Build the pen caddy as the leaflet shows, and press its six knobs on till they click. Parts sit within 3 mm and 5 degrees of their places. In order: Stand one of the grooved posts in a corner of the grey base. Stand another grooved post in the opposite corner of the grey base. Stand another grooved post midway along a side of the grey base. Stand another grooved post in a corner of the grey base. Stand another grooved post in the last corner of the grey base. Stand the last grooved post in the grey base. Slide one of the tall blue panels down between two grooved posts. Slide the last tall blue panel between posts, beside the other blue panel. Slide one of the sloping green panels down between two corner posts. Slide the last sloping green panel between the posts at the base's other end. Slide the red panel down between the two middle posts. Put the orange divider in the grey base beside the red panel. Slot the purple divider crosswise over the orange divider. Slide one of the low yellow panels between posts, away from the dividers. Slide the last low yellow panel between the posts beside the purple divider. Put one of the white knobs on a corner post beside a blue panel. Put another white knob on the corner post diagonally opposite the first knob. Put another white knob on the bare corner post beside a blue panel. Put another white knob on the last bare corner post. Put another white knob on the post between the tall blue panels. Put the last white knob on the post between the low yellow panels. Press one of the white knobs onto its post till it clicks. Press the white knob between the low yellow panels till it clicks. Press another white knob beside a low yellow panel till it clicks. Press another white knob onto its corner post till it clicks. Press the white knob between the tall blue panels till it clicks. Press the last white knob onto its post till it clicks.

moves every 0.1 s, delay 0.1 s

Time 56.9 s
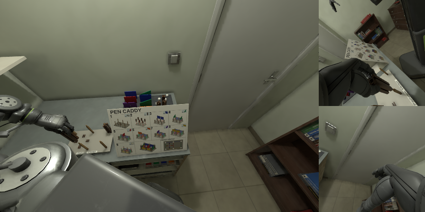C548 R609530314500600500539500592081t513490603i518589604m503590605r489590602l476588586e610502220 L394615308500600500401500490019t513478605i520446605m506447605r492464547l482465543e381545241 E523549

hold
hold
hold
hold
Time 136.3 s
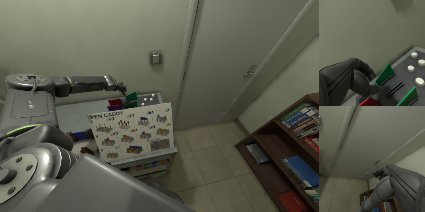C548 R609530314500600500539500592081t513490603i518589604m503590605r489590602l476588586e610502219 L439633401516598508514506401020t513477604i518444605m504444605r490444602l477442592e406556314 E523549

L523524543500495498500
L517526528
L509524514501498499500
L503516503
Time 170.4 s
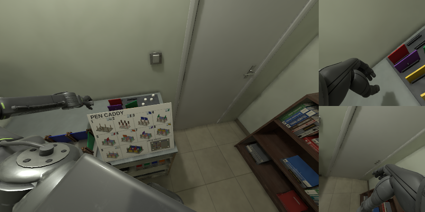C548 R609530314500600500539500592081t513490603i518589604m503590605r489590602l476588586e610502219 L394631365496600509531510405020t512477604i518444605m503445605r490444602l477442592e383546278 E523549

L526498510501486499500
L516499504
L508499501
hold
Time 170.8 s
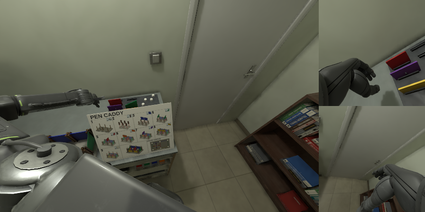C549 R609530314500600500539500592081t513490603i518589604m503590605r489590602l476588586e610502218 L401631368496600509545510411020t512477604i518444605m503445605r490444602l477442592e384551284 E523549

hold
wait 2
B500500496
B500500483
B500500464
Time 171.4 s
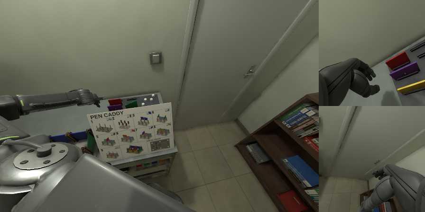C549 R609530314500600500539500592081t513490603i518589604m503590605r489590602l476588586e610502219 L402631368496600509545510411020t512477604i518444605m503445605r490444602l477442592e385552285 E523549

B500500448
B500500439
B500501436
B500501439
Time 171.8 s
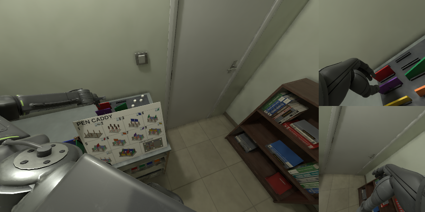C549 R610530314500600500539500592081t513490603i518589604m503590605r489590602l476588586e610502218 L402631368496600509545510411020t512477604i518444605m503445605r490444602l477442592e385552284 E523549

B500500448
B500500464
B500500482
hold
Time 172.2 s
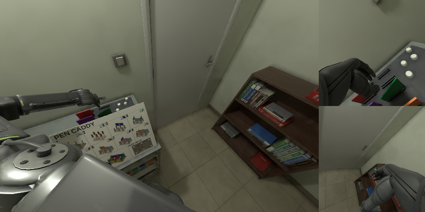C548 R609530314500600500539500592081t513490603i518589604m503590605r489590602l476588586e610502219 L402631368495599509545510411020t512477604i518444605m503445605r490444602l477442592e384552285 E523549

hold
L499508499 B500500500
L500517500
L500530500
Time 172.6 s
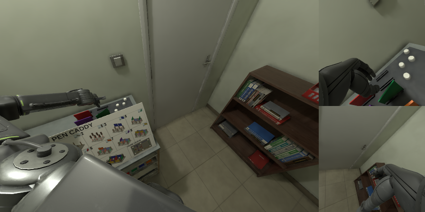C549 R609530314500600500539500592081t513490603i518589604m503590605r489590602l476588586e610502219 L402632368496599509545510411020t512477604i518444605m503445605r490444602l477442592e385552285 E523549

L499537501500499500500
L499536500
L500529499
L500518498
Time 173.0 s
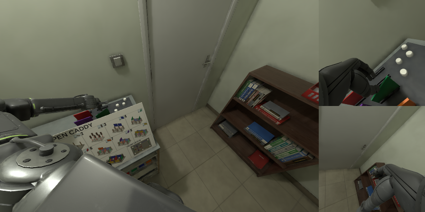C549 R609530314500600500539500592081t513490603i518589604m503590605r489590602l476588586e610502219 L401642369496600509546510412020t512477604i518444605m503445605r490444602l477442592e386556289 E523549

hold
hold
hold
hold
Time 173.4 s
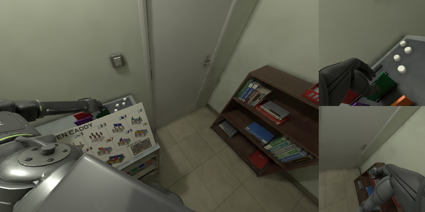C549 R609530314500600500539500592081t513490603i518589604m503590605r489590602l476588586e610502218 L401647368496600509546510412020t512477604i518444605m503445605r490444602l477442592e388558291 E523549

hold
hold
L500503499
L501508499500500501500
L501513499
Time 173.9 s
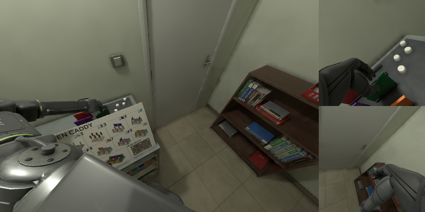C549 R609530314500600500539500592081t513490603i518589604m503590605r489590602l476588586e610502219 L401648369496600509546510412020t512477604i518444605m503445605r490444602l477442592e388559291 E523549

L501516499
L501515499
L500511499
L500506498
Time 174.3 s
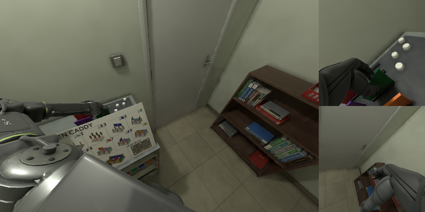C549 R609530314500600500539500592081t513490603i518589604m503590605r489590602l476588586e610502219 L401653369495599509546510412020t512477604i518444605m503445605r490444602l477442592e389561293 E523549

hold
L500500498
hold
hold
Lt500495500i500505500m500506500r500506500l500505500
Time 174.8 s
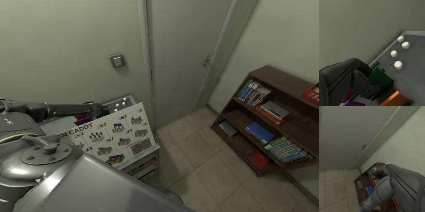C549 R609530314500600500539500592081t513490603i518589604m503590605r489590602l476588586e610502219 L401654369495599509546510412020t512477604i518444605m503445605r490444602l477442592e389562293 E523549

L500500499
Li500505500r500506500l500505500
Lt500496500i500505500m500506500r500506500l500506500
Lt500496500i500505500m500506500r500506500l500506500
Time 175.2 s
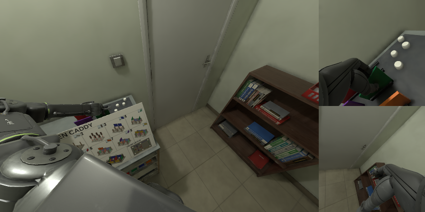C549 R609530314500600500539500592081t513490603i518589604m503590605r489590602l476588586e610502219 L401654369495599509546510412010t512472604i518449605m503450606r489450602l477447592e389562293 E523549

Lt500496500i500506500m500506500r500506500l500506500
Lt500496500i500506500m500505499r500505499l501506500
Lt500499500m500501499r500504499l501505500
Lt501488495i499506497m500503498r500502499l500505500
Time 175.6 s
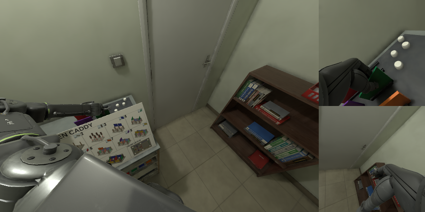C549 R609530314500600500539500592081t513490603i518589604m503590605r489590602l476588586e610502219 L401654369495599509546510412002t512470605i518455606m503456606r489456603l477455592e389562293 E523549

L500496499t503476489i499510494m501506497r501503499
L500489499t505468483i499514492m501508496r501504498
L500479498t504471484r501505498
L499468495500498500500i499515493m500510495r501506497
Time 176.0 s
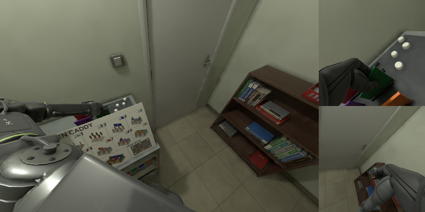C549 R609530314500600500539500592081t513490603i518589604m503590605r489590602l476588586e610502218 L401653369495599509546510412000t513467604i516456605m504456605r489456603l476459592e389562293 E523549

L496460490500496500500t504472485
L490459481500491500500t503474486i501518491r500503499
L484463471500486500500i498519490r500501500
L479468464500481500500
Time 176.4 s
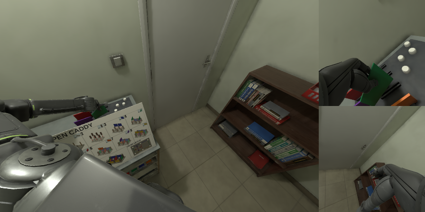C549 R609530314500600500539500592081t513490603i518589604m503590605r489590602l476588586e610502218 L399641365494599508551510415000t515465603i518454606m503457605r490459601l476459592e386555288 E523549

L477471460500478500500
L475473458500477500500t500474486r500502499
L475474457500477500500e493478471
L476475459500478500500e494480470
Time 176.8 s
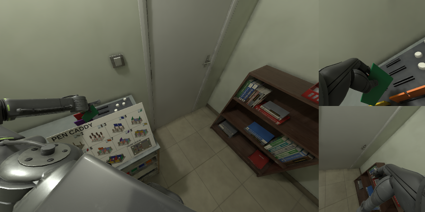C548 R609530314500600500539500592081t513490603i518589604m503590605r489590602l476588586e610502219 L391631353492599507570511429000t515466603i518454605m502457605r489459602l476459592e383547279 E523549

L477477462500480500500
L482482469500484500500
L486486476500488500500
hold
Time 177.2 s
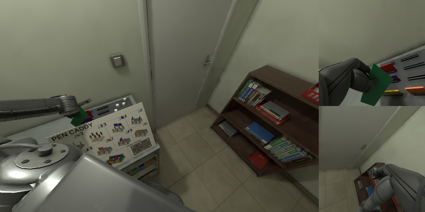C548 R609530314500600500539500592081t513490603i518589604m503590605r489590602l476588586e610502219 L384624342491599506583511446000t515466603i518454605m502457605r489459602l476459592e381540270 E523549

L496496492499496500500t499474486r501503499
L499498497
hold
hold
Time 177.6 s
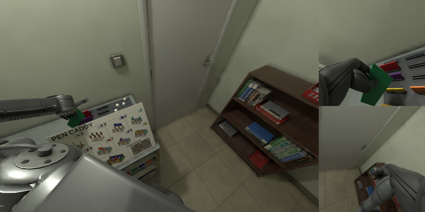C548 R609530314500600500539500592081t513490603i518589604m503590605r489590602l476588586e610502219 L383623339491599505586510450000t515466603i518454605m502457605r490459602l476459592e381538268 E523549

hold
Lt498474486 B499501504
B495505517
B489511535
B484516551
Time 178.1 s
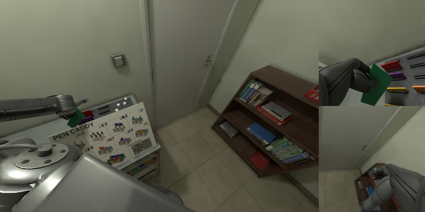C549 R609530314500600500539500592081t513490603i518589604m503590605r489590602l476588586e609502219 L383623339491599505586510450000t514466603i518454605m502457605r490459602l476459592e380538268 E523549

B481518561
B480519564
B481519561
B484516552
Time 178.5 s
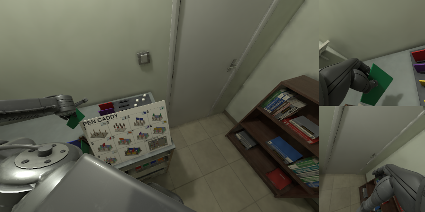C549 R609529313500600500539500592081t513490603i518589604m503590605r489590602l476588586e611502218 L383623339491599505586510450000t514466603i518454605m502457605r490459602l476459592e382538267 E523549

Lt497474486m502509494 B489511538
B494505519
hold
Lm498508496
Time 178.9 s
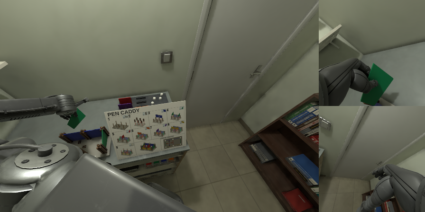C548 R610529314500600500539500592081t513490603i518589604m503590605r489590602l476588586e612502219 L384623339491600505586510450000t514466603i518455605m506457605r490459602l476459592e383538268 E523549

hold
hold
hold
Li498518491m500509495
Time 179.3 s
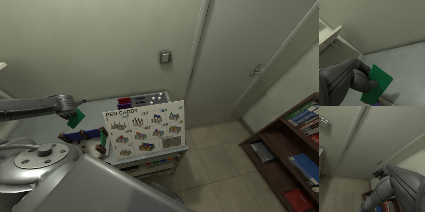C549 R609530314500600500539500592081t513490603i518589604m503590605r489590602l476588586e609502219 L383623339491599505586510450000t513466603i518455605m504457605r490459602l476459592e380538268 E523549

hold
hold
hold
hold
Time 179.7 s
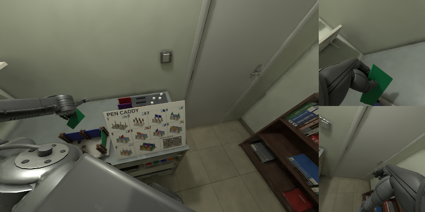C548 R609529314500600500539500592081t513490603i518589604m503590605r489590602l476588586e610502219 L383623339491599505586510450000t513466603i517455605m503457605r490459602l476459592e382538268 E523549

hold
hold
L495498492500496500500
L491497484500492500500
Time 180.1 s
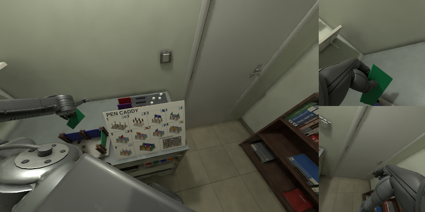C548 R609530314500600500539500592081t513490603i518589604m503590605r489590602l476588586e610502219 L383623339491599505586510450000t512466603i517455605m502457605r490459602l476459592e381538268 E523549

L484494472500486500500
L478493463500481500500
L473491457500478500500t498474486m502510494r501504498
L471491454500476500500
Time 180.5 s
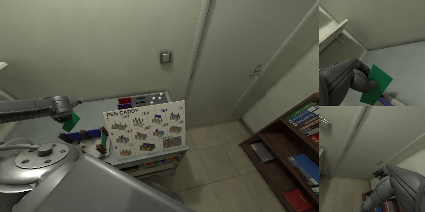C549 R609530314500600500539500592081t513490603i518589604m503590605r489590602l476588586e610502219 L378622332490599504592510461000t512466603i517455605m502457605r490459602l476459592e381536264 E523549

L470491452500475500500
L471493453500475500500m498508496r500503498e505480481
L475500459500478500500e505484490
L480508468500483500500
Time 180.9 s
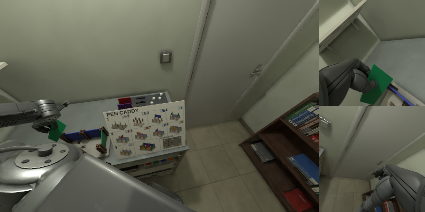C548 R609530314500600500539500592081t513490603i518589604m503590605r489590602l476588586e610502219 L369619318490600501599510488000t513466603i517455605m506457605r490459602l476459592e382530257 E523549

L488516480500489500500m501510495
L494519489
L498515496
hold
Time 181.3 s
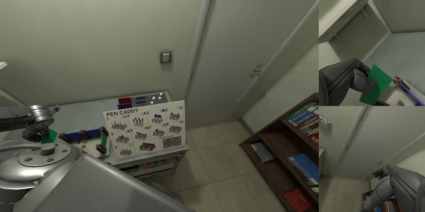C548 R609529314500600500539500592081t513490603i518589604m503590605r489590602l476588586e610502219 L363623310490600500599510503000t512466603i517455605m503457605r489459602l476459592e383529257 E523549

hold
hold
hold
L500501499497501501500
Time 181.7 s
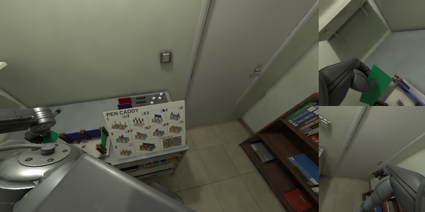C548 R609529314500600500539500592081t513490603i518589604m503590605r489590602l476588586e610502219 L363625309490600500599510504000t512466603i517455605m503457605r489459602l476459592e382530258 E523549

L500502499494502502500
L500504500493503503500
L500504500493503503500
L501504500
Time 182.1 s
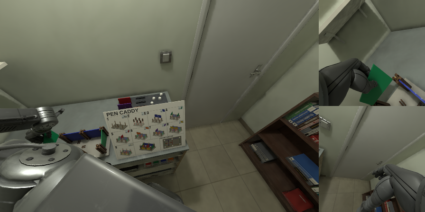C548 R609529314500600500539500592081t513490603i518589604m503590605r489590602l476588586e610502219 L363626309488599494599512501000t512466603i517455605m503457605r489459602l476459592e382531260 E523549

L501503499496502502500e501501512
L500504499
L500505498e502497512
L500506499500500500500e501500509
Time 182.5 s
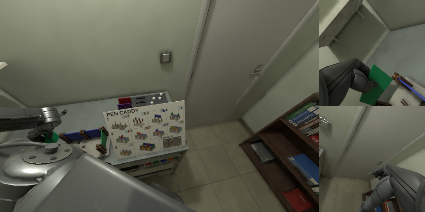C548 R609530314500600500539500592081t513490603i518589604m503590605r489590602l476588586e610502219 L363628309486598490599514498000t512466603i517455605m503457605r489459602l476459592e382531263 E523549

L501506499
L500504501
L500503501501500500500
L500503499504500501500
